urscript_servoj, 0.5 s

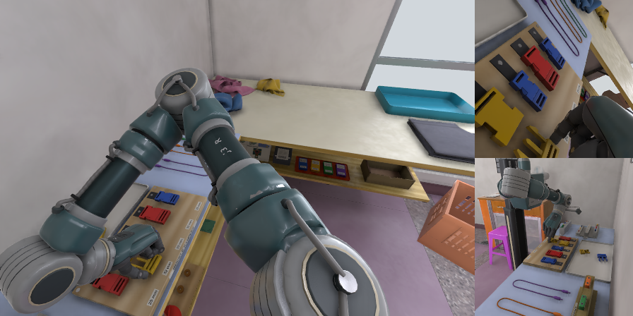R joints 104 36 -115 127 91 -110 161, 360 -166 36, -24 -7 -97, 23 -97 2, 24, tips 14 19 124, 15 70 125, 6 45 63, -10 43 57, -22 42 51. Torso joints 579. Camera 93 -78 510, 36 -67 -65, -88 -47 0
servoj([1.8086, 0.6297, -2.0117, 2.2172, 1.5875, -1.9203, 2.8096])
rq_move(192)
set_thumb([0.014, 0.019, 0.124])
set_index([0.015, 0.070, 0.125])
set_middle([0.006, 0.045, 0.063])
set_ring([-0.010, 0.043, 0.057])
set_little([-0.022, 0.042, 0.051])
set_torso([0.579])

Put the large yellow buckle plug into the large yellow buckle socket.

servoj([1.8806, 0.5703, -2.1106, 2.1308, 1.5946, -1.8265, 2.7306])
rq_move(233)
set_thumb([0.014, 0.025, 0.123])
set_index([0.016, 0.062, 0.124])
set_middle([0.007, 0.045, 0.063])
set_little([-0.021, 0.041, 0.051])
set_torso([0.578])
